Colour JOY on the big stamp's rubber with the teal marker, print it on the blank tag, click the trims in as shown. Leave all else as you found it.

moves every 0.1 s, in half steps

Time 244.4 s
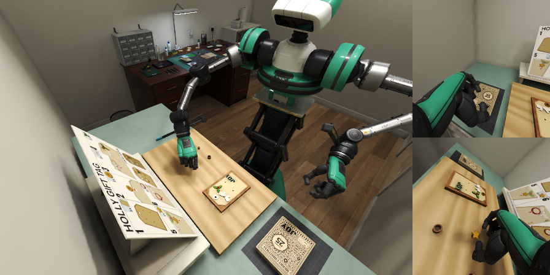C542 R487663384501600496533495406019t517523607i517570608m507543574r490540565l478539560e494601488 L582632333435576490509520598014t517474606i517432608m507457574r490460566l479461560e695575381

R503510500
R500512500
R499512502
R500510500
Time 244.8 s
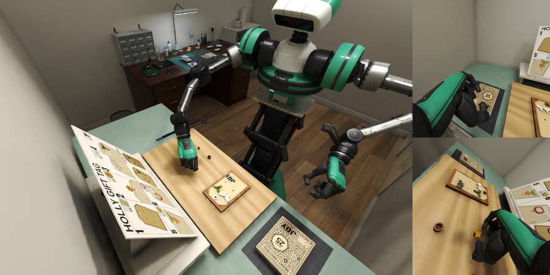C542 R487665384501600496533495406019t517523607i517570608m507543574r490540565l478539560e495603487 L582632333435576490509520598014t517474606i517432608m507457574r490460566l479461560e695575381

R500510500
R500512500
R500512500
R500510500
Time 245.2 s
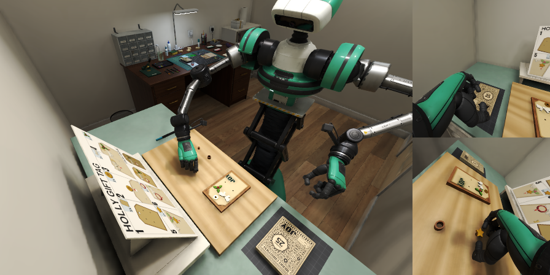C542 R487668384501600496533495406019t517523607i517570608m507543574r490540565l478539560e495604487 L582632333435576490509520598014t517474606i517432608m507457574r490460566l479461560e695575381

R500510500
R500510500
R502510501
R500500500t500501500
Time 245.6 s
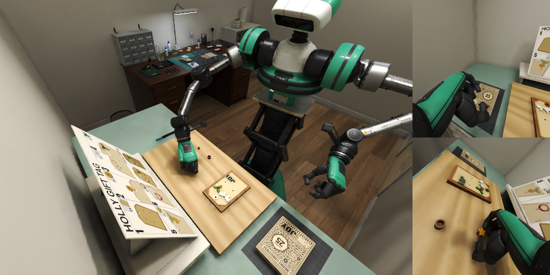C542 R487669384501600496533495406019t517523606i517570608m507543574r490540565l478539560e496604487 L582632333435576490509520598014t517474606i517432608m507457574r490460566l479461560e695575381

R500498500
hold
hold
hold
hold
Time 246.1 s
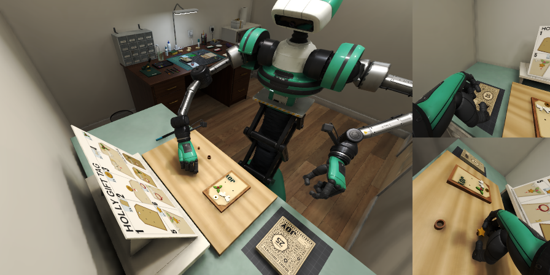C542 R487669384501600496533495406018t517524607i517570608m507543574r490540565l478539560e496604486 L582632333435576490509520598014t517474606i517432608m507457574r490460566l479461560e695575381

R500494503
R502490501
R500488500
R500492500
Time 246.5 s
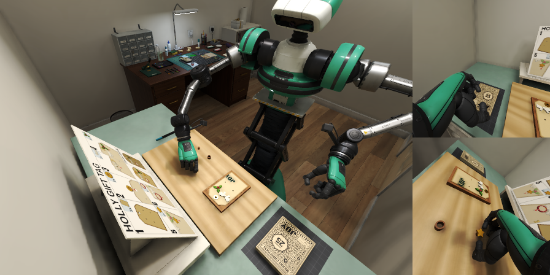C542 R487667384501600496533495406018t517524607i517570608m507543574r490540565l478539560e495604487 L582632333435576490509520598014t517474606i517432608m507457574r490460566l479461560e695575381

hold
R500498500
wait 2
Rt500502500i500497500
R501500498497500500500t500504500i500495500
hold
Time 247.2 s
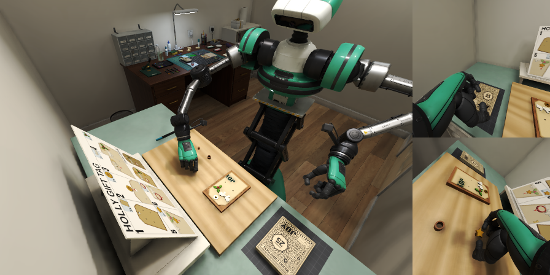C542 R487667384501600495533495406015t517526607i517568608m507543574r490540565l478539560e495604487 L582632333435576490509520598014t517474606i517432608m507457574r490460566l479461560e695575381

Rt500503500i500495500
Ri500495500
Rt500502500i500495500
Rt501503500i501495500
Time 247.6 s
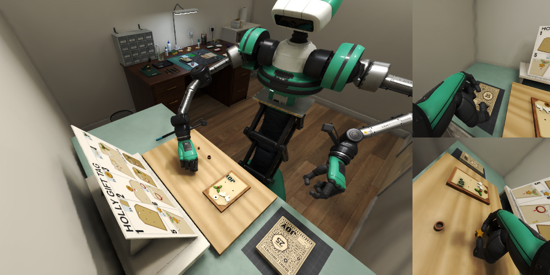C542 R487667384501600494533494406009t517529607i518562608m507543574r490540565l478539560e495604487 L582632333435576490509520598014t517474606i517432608m507457574r490460566l479461560e695575381

Rt501503500i501495500
Rt500503500i500495500
Rt500503500i499500500
Rt500499499i500499499
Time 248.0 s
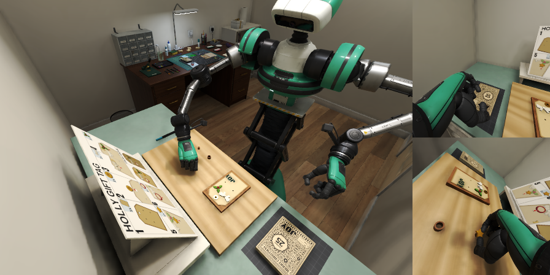C542 R487667383501600494533494406004t518532607i518558608m507543574r490540565l478539560e495604487 L582632333435576490509520598014t517474606i517432608m507457574r490460566l479461560e695575381

Rt500501498i501497498m500500499r500500499l501500499
Rt500502498i501495498m500500497r500500497l501500497
Rt500503499
Rt500503499m500500497r500500497l500500497
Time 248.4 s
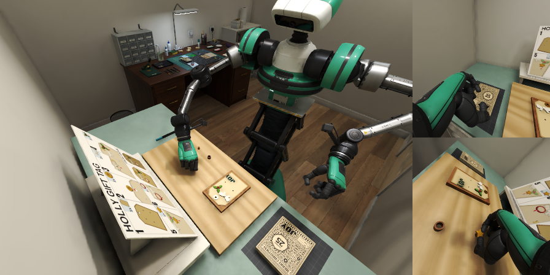C542 R487667383501600494533494406003t518533606i519557608m507544572r490540563l479539557e495604487 L582632333435576490509520598014t517474606i517432608m507457574r490460566l479461560e695575381

Rm500500497r500500497
Rm500500497l500500498
Rt500501500m500500497r500501498l500501498
R502498501t500500499i500497499
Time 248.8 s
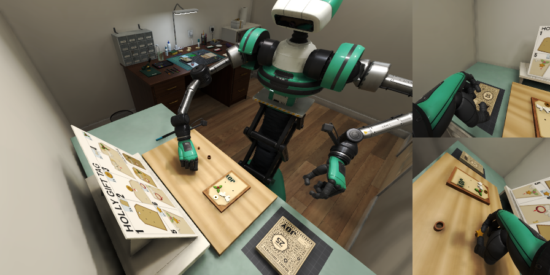C542 R487667384501600494533494406002t518534606i519558608m507544568r491540560l479540554e495604487 L582632333435576490509520598014t517474606i517432608m507457574r490460566l479461560e695575381

R502490501r499502500
R499480502t500500499
R499468502m500500501l500500501
R503458500
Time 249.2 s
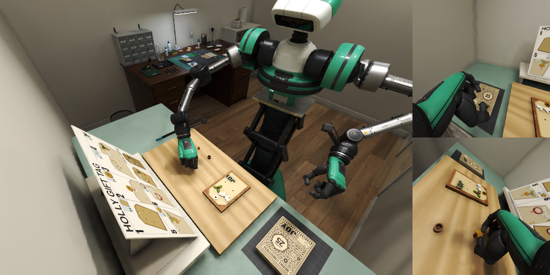C542 R487664384501600494533494406003t518533606i518557608m507544567r490542560l478540554e494603488 L582632333435576490509520598014t517474606i517432608m507457574r490460566l479461560e695575381

R520454488500504500500
R540458476501510498500
R564474459501514498500
R583492448500518500500e509492463
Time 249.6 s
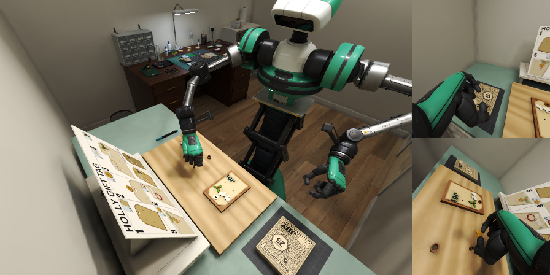C542 R495656379502600495527495404003t518533606i518557608m507544568r490542560l478540555e494600486 L582632333435576490509520598014t517474606i517432608m507457574r490460566l479461560e695575381

R593500441500522500500
R592500443500522500500
R583500448498520499500
R569500455498516499500
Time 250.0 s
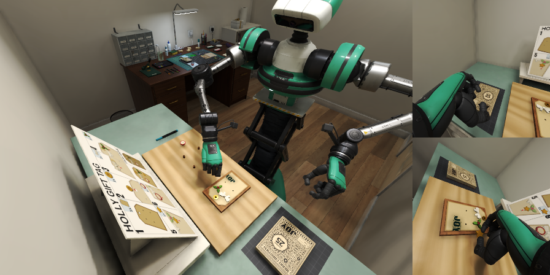C542 R514656366501600495513495401003t518533606i518557608m507544568r490542560l478540555e498600476 L582632333435576490509520598014t517474606i517432608m507457574r490460566l479461560e695575381

R547506471500512500500
R525510484
R511508496
hold
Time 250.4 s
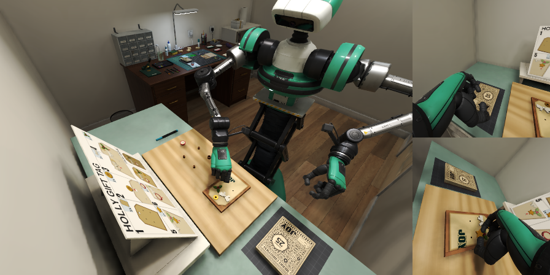C542 R521657362500600495507495400003t518533606i518557608m507544568r490542560l478540555e501601471 L582632333435576490509520598014t517474606i517432608m507457574r490460566l479461560e695575381

hold
hold
hold
R498512499500504500500
